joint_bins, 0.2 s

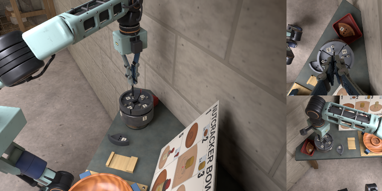R joints 13 57 86 77 -56 93 -67, 511 267 191, 0 1 -100, 76 65 0, 4. Torso joints 242. Base. Camera 670 -415 674, -14 77 -62, 99 16 -1

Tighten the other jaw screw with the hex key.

127 119 116 129 139 121 208 0 128 128 128 128
